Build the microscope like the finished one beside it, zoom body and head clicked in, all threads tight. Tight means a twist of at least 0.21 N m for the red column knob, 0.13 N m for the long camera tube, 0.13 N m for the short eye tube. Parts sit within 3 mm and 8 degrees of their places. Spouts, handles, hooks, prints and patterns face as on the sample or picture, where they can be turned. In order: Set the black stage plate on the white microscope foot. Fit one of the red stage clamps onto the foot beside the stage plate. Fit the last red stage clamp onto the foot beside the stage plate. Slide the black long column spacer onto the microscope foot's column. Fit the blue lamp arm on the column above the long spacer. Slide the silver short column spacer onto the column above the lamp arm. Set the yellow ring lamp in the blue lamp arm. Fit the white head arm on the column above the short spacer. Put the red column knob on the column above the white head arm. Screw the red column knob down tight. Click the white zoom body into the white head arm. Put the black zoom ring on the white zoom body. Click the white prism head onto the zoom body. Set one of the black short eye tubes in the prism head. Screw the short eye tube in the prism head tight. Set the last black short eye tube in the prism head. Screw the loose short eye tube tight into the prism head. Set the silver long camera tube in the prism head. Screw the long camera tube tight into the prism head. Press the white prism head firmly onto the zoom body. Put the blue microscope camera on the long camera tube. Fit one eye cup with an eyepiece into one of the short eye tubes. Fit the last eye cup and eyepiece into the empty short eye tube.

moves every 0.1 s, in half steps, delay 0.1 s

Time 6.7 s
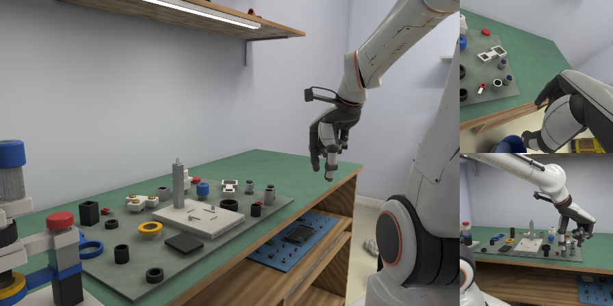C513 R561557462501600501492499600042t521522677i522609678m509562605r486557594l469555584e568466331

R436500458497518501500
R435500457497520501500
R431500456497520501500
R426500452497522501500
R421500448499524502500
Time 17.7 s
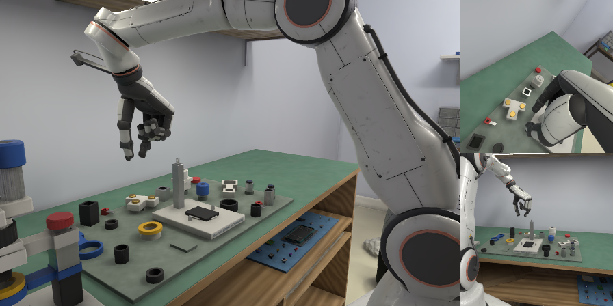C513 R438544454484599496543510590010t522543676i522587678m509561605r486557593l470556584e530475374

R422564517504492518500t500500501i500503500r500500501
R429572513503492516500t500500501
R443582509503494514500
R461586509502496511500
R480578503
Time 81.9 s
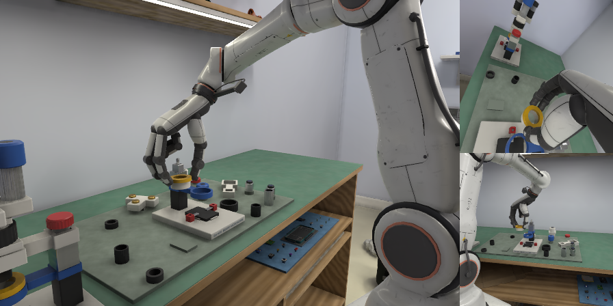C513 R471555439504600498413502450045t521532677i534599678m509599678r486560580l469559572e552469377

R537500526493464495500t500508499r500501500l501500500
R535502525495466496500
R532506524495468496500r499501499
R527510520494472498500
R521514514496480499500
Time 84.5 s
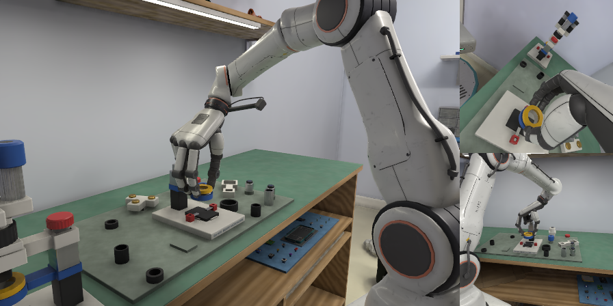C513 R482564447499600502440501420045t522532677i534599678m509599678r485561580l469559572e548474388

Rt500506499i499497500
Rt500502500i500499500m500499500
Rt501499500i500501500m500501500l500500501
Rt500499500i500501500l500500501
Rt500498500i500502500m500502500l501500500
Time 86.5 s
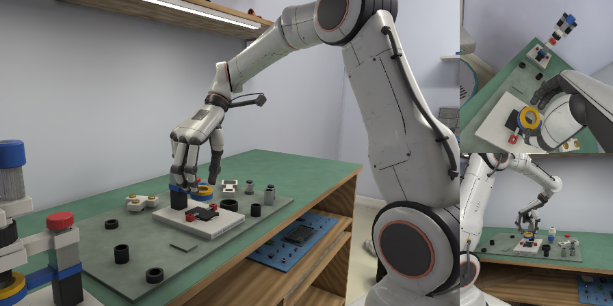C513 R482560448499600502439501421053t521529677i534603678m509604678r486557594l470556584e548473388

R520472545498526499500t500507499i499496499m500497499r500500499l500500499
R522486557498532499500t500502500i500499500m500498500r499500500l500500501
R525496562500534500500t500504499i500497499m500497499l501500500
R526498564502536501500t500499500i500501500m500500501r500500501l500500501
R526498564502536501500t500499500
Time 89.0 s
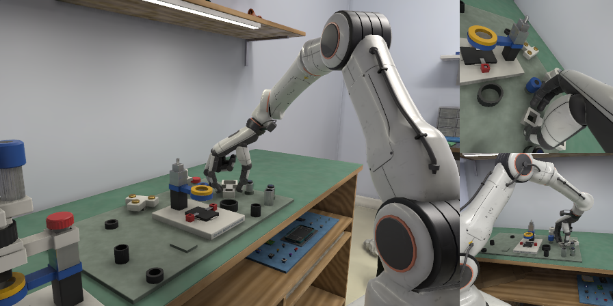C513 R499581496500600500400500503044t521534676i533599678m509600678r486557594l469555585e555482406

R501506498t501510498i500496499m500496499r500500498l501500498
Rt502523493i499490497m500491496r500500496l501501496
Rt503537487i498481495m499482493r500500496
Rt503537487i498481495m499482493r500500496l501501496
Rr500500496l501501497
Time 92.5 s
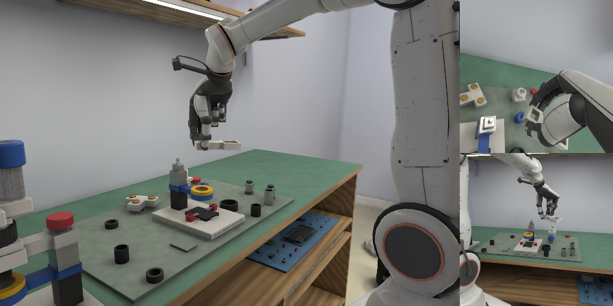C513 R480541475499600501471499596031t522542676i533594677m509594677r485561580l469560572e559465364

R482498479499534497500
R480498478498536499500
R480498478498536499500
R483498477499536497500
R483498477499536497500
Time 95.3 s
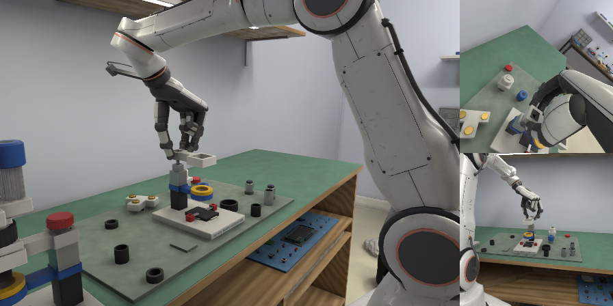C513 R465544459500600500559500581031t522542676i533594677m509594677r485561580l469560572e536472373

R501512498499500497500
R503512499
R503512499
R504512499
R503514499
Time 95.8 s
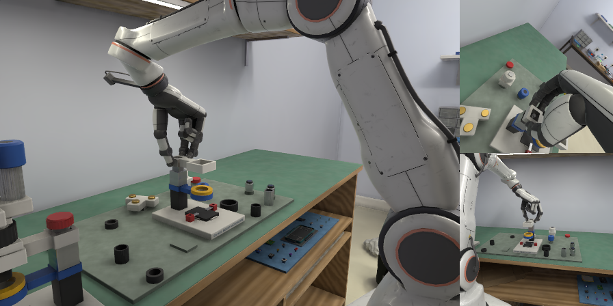C513 R465549459503600499559500581031t522542676i533594677m509594677r485561580l469560572e534473374

R503514499
R503512499
hold
hold
hold
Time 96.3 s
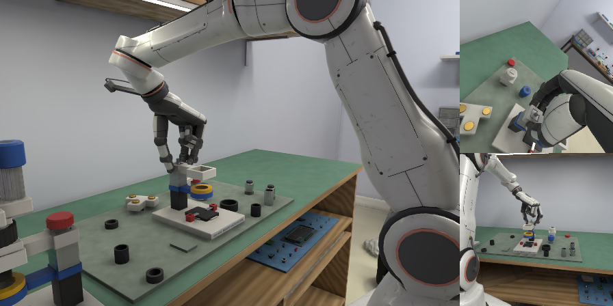C513 R465553459502600499559500581030t522542676i533594677m509594677r485561580l469560572e534474375

R502500501t502527491i498486496m499488495
Rt501509498i499495499m500496499
Rt500499500i500501500m500501500
Rt500499500i500501500m500501500
Rt500499500i500502500m500502500
Rt501498500i500502500m500502500
Rt501497500i500503500m500503500
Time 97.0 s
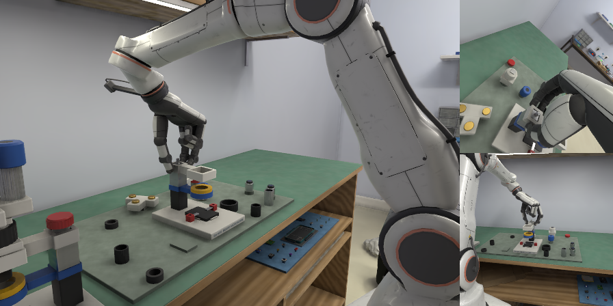C513 R465553459503600498559500581036t522539676i533597678m509597678r485561580l469560572e534474375

Rm500502500
Rt500497500i500501500r500498503l500499502
Rt499497500i500499500r501495505l501496505
Ri500499500r501498509l500498505
Rr501499506l501498507
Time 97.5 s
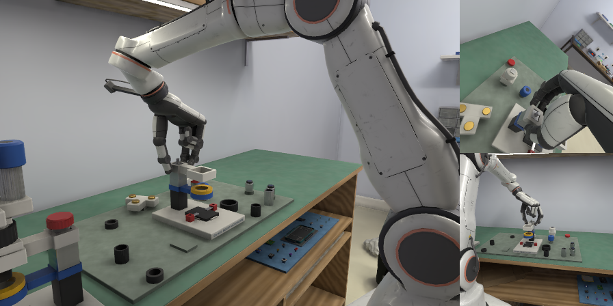C513 R465553459503600498559500581042t522535676i533598678m509599678r486557584l469557575e534474375

R503496499i500501500r500500504l500499506
R503488499r499500503l500500504
R504480499r499500503l501500502
R503466503500498500500r500500503l501500502
R503454510500494500500i500499500r500500503l501499502
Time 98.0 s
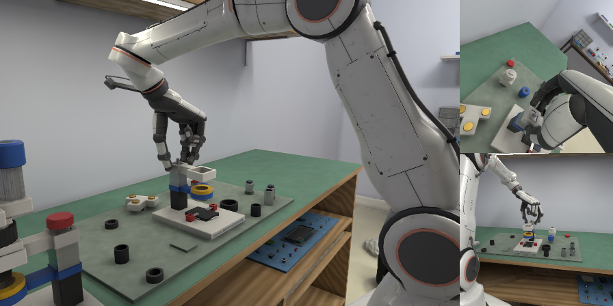C513 R465550459503600498559500581043t522534676i533599678m509599678r486557591l469556582e534474375

R505460521499488502500t500503500m500498500
R505472538499480502500t500500501m500499500
R506486553499472502500t500504500i500499500m500498500
R507494564501468503500t500499500i500500501m500501500
R509496569501464503500
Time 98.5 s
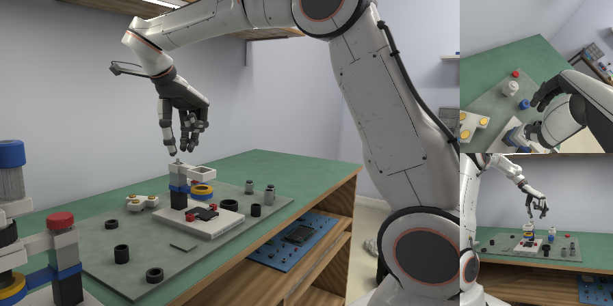C513 R466543469503600498543501590040t522537676i533598678m509597678r486557593l470555584e537473376

R509496571503462503500
R508498573502464505500
R508498573502464505500
R508504573503462503500
R509512571503462503500
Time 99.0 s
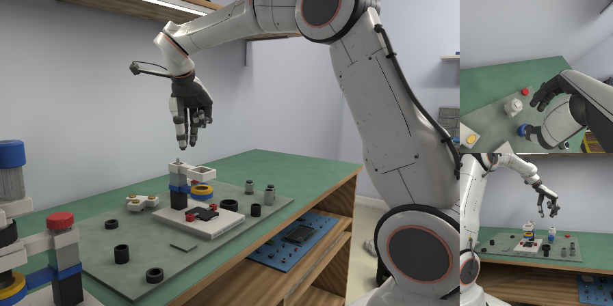C513 R467543489503600498509501600042t522535676i533598678m509598678r486557593l470555584e539474382

R507526570502464505500
R507542570502464505500
R508562573502464505500
R509574571502466505500
R509580571503466503500
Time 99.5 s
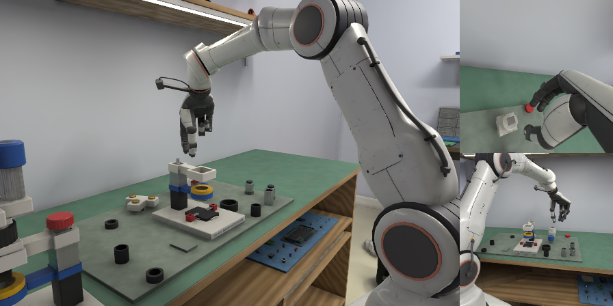C513 R469555509502600499473502596042t522535676i533598678m509598678r486557593l470555584e540479393

R507578568503466503500
R506570561502468505500
R506562555502472505500
R505544540503480503500
R504526525503488503500
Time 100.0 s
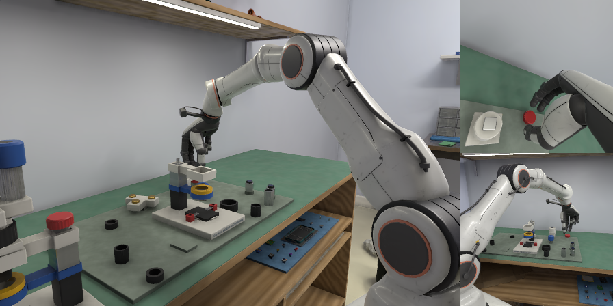C513 R470574526501600499446501584042t522535676i533598678m509598678r486557593l470555584e538491410

R501510509
hold
hold
hold
hold
hold
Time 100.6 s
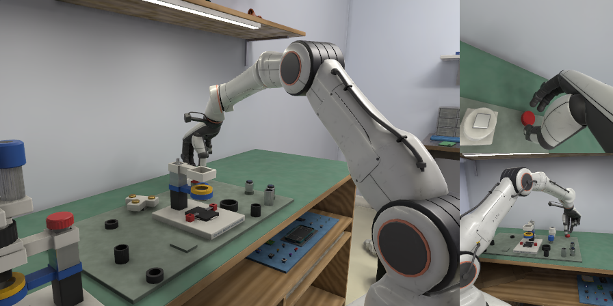C513 R470576529500600500443500582042t522535676i533598678m509598678r486557593l470555584e538494413

R500498500
R498498499
hold
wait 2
R503502499
R503508499
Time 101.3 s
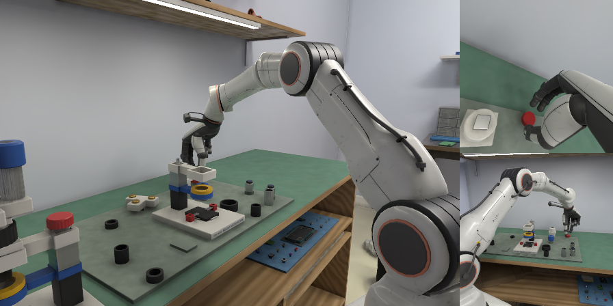C513 R469576529500600501443500582042t522535676i533598678m509598678r486557593l470555584e538494413

R503518499
R503524499t500502500i500496499m500498500
R503522499t500504500i500493499m500495500
R501512498i500494500
R501504498t500503500i500496500m500495500
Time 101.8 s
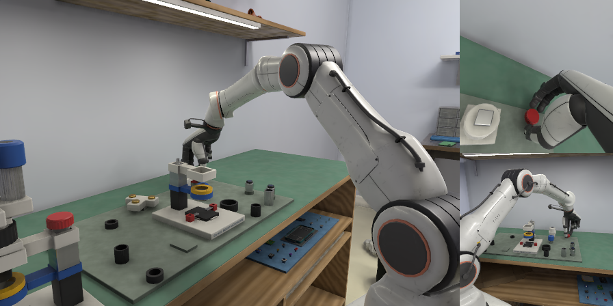C513 R470582529500600500443500582038t522537676i533594678m509596678r486557593l470555584e538495413

Rt500503500i500497500m500496500
Rt500503500i500499500
Rt499500500m501500500
Rt500504499i500497499m500499499r500500498l501500499
R501490498t500508498i499495499m500497499r500500496l501501496
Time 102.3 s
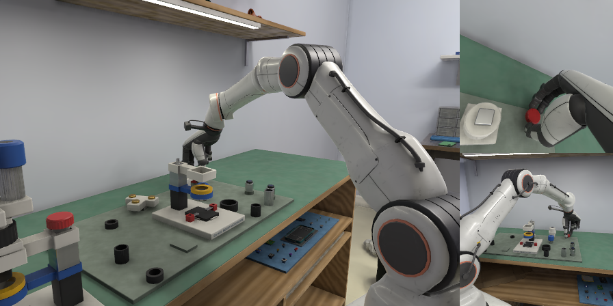C513 R470582529500600501443500582031t522539677i534591678m509591678r486557593l470555584e538495414

R502476494500498500500t501510498m499496499r500500496
R500452483500492500500t501510498i499494499m500495499r500500496l501501496
R499434468500486500500t501510498i499493498m500494498r500500496l501501497
R499424449500480500500t501511498i499492498r500501496l501501497
R499418432499472502500t502512497r500501496l500501497
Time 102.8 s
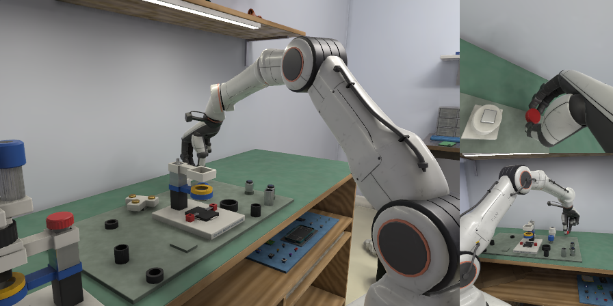C513 R470574525500600501439500579028t521541676i533590678m509590678r486557588l470557579e539491410

R496418422499468502500t502514497i499492498m499494498r500501496l500501497
R496420418500466500500r500501496l500501497
R496424418498464499500l500501497
R496426416497464501500t501513497i499493498r499501497l500501497
R496436411497462501500
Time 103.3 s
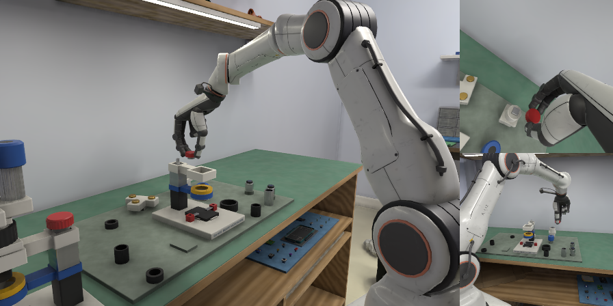C513 R469552505500600503418498557028t522541676i533590678m508590677r486558582l469559574e546479397

R495450407497462501500t501511497m500495498r499502499
R495468407497462501500r500502499
R495484407498460499500i499494498r500502499
R496494409498460499500
R496498409496462499500t501513497i499493498
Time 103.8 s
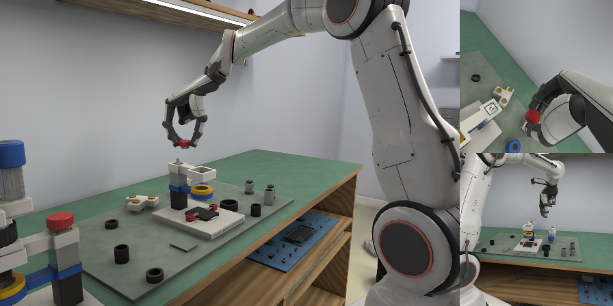C513 R467541480498600504403497525028t521540676i533590678m508590677r486560579l469559572e551471384

R497500418496466499500t501514497
R497504431498472499500i499492498m500494498
R499510455497482501500
R499514474497488501500
R500510489
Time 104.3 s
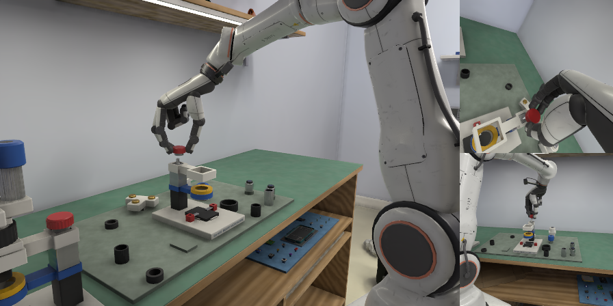C513 R466542461497600503400497497028t521541676i533590678m509590677r486561579l469559572e554468377

Rt501513497i499493498m500495498
R503498499498500499500t501512497
hold
R503498499498500499500t502511497
R500500500494500498500
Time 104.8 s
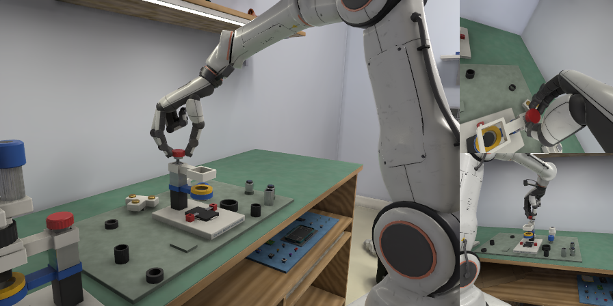C513 R466543459497600502400498494028t521541676i533590678m509590677r486561579l469559572e553469377

R499502502492500499500
R499504502494500500500t501513497
R500504500t501514496
R501506498503500499500i499492498
R501508496505500498500
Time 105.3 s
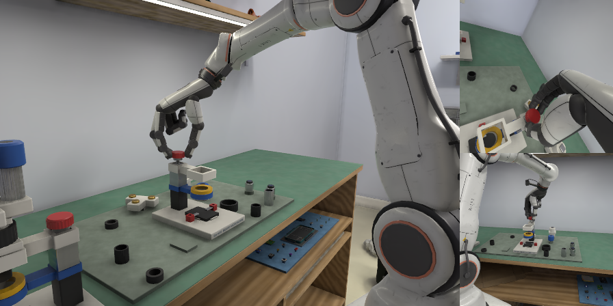C513 R466544460498600497400498494028t522541676i533590678m509590677r486561579l469559572e552470380

R501504496505500498500
hold
hold
R503498499500528500500
R503498499500556500500t501512497i499493498
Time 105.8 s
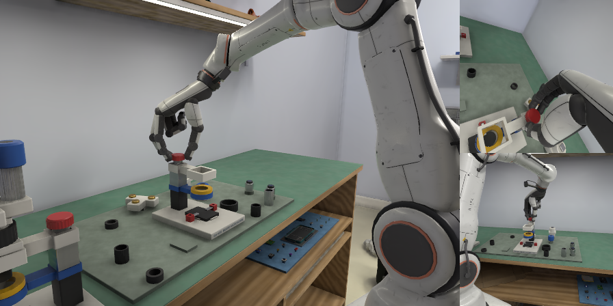C513 R465546459500600500400500494028t522541676i534590678m509590677r486561579l469559572e552469379

R501496498502564501500
R501496498502558501500
R503496499503554499500t502511498m500496499
R503498499503552499500i499494499
R503498499503550499500
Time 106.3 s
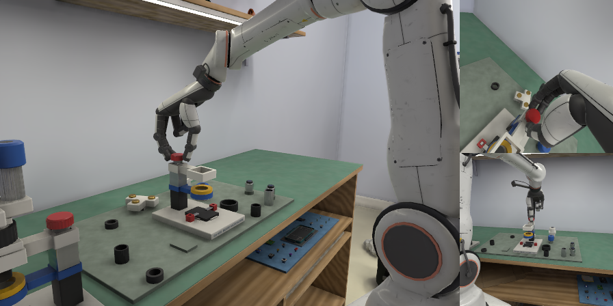C513 R465546459500600499411500546028t521541676i534589678m509590677r486561579l469559572e558466367

R503498499503548499500i499494498
R501498498501548498500
R501498498501548498500t502510498
R501498498501550498500
R501498498501554498500
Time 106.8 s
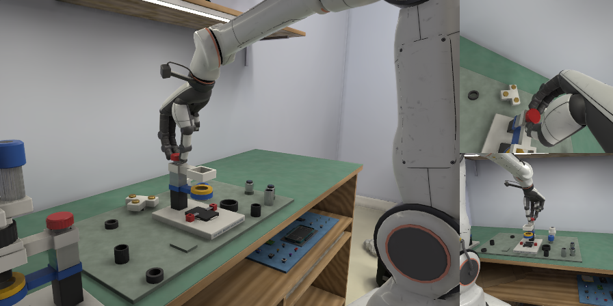C513 R465546459500600499442500582028t521541676i534590678m509590678r486561579l469559572e559465362

R501498498503556499500
R501498498503560499500
R500498500501576496500
R500498500499590496500
R500498500499592497500
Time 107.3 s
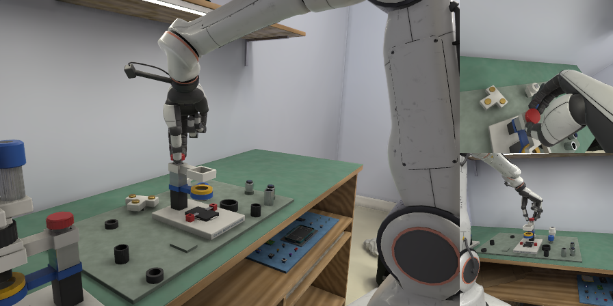C513 R465546459499600500498500600028t522541676i534590678m509590678r486561579l469559572e553466364

R502498501501592498500
R502498501499588496500
R502498501499582497500t502510498i499495499
R502498501499558497500t501504499i499498499m500498499
R502498501499524497500t500499500i500501500m500501500
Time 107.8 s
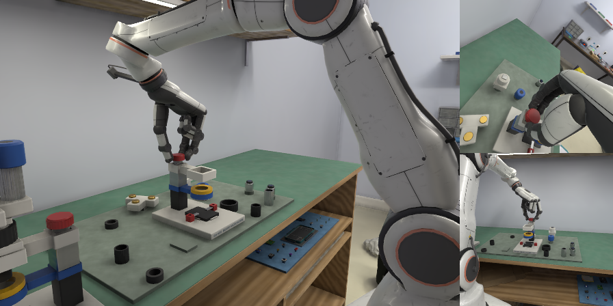C513 R465546459499600501574500567028t522540677i534590678m509590678r486561579l469559572e532475376

hold
R502498501498498499500t500498500i500502500m500502500
R504500501498474499500t500498500i500502500m500502500
R506498502498442499500t500496500i500504500m500504500
R506496500500422500500
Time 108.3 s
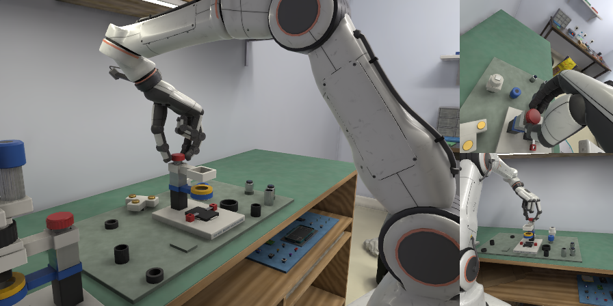C513 R465546460500600500576500565033t521538677i534592678m509593678r486561579l469559572e530476378

R504496499501414503500i500503500m500503500r500499501l500499501
R504498499501410503500t500501500r500499505l500498505
R504496499501418503500r500498505
R503498499501422504500r500498509l501498508
R503498499501426504500
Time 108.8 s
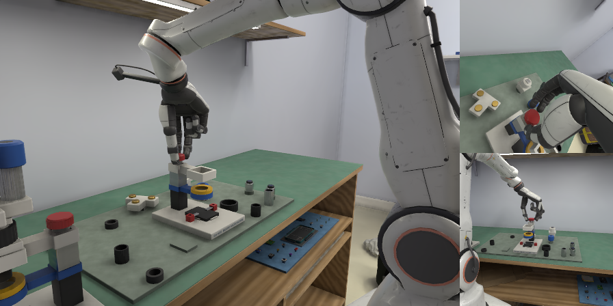C513 R466546460502600500507500600040t521535677i534596678m509596678r486559584l469557576e550467366

R504496501501436504500r500499506l501499505
R504496501501444504500
R502498501501448503500r500500503l501500502
R502496501501450503500l501500502
R502498501499452504500
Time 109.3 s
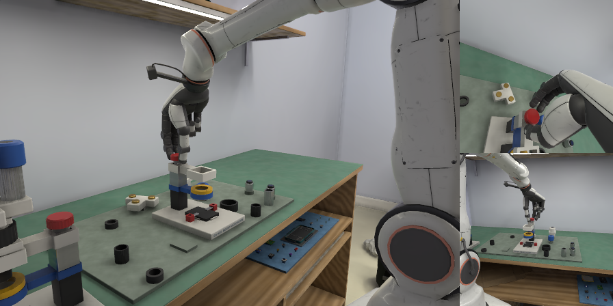C513 R465546460501600500449501586039t521536677i534596678m509597678r486557592l470556583e558465362

R504498501499452504500
R502498501499452502500
R502498501499452502500r500500501
R500498500499450502500
R500498500499448504500
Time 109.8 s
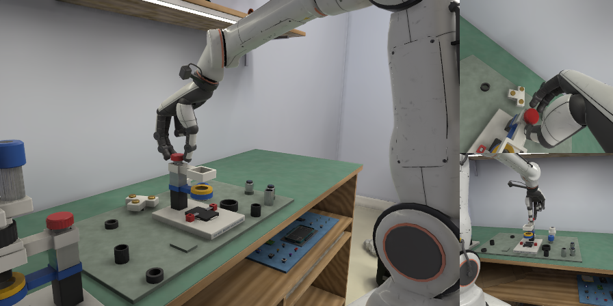C513 R466546461501600501416501554039t521536677i534596678m509597678r486557593l470556584e558465366

R500498500499442504500
R500498500497442501500
R501500498497436501500
R501500498497426501500
R501500498497420501500t500503500i500498500m500497500
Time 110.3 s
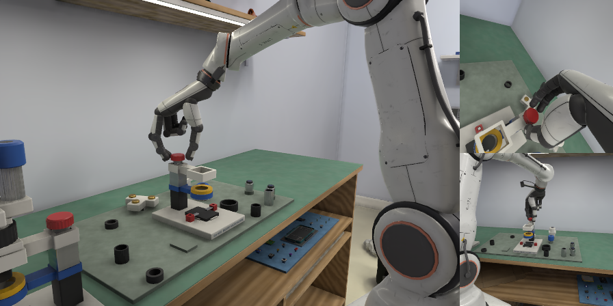C513 R465546460500600502400500501039t521536677i534596678m509597678r486557594l470556584e553469378

R499500497498418499500t500506500i500495500m500495500
R499500497496418499500m500495500
R499500497496430499500t500501500i500499500m500499500
R501500498496464499500t500504498i499499499m500499499r500500498l500500499
R501498496496504499500t500508498i499497499m500498499r500500496l500500496
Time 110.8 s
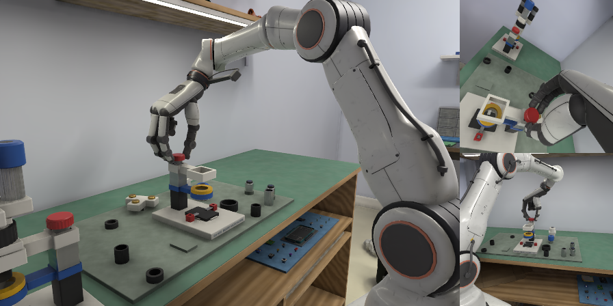C513 R465546460499600502425500433031t522540677i534593678m509592678r486557594l470556584e541481397

R503498499498544499500t501510497i499496499m500496498r500500496l501500496
R504498499498570499500r500500496l501501496
R505498498500582500500t502509498i500495499m500497499r500500496l501501496
R503496497502584501500r500500496
R503496497502582501500r499501496l500501497
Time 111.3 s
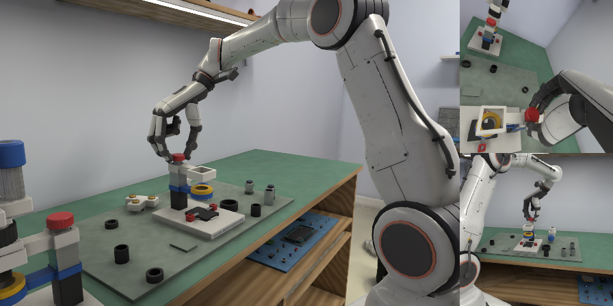C513 R465547461501600500405501469027t521543676i533593678m509589676r486557588l470557579e547474388

R503498497502572501500t502509498i499495499r499501496l500501497
R503496497504564501500
R503496497504558501500i499495499r500501496l500501497
R501498496504556501500
R501498496503554499500
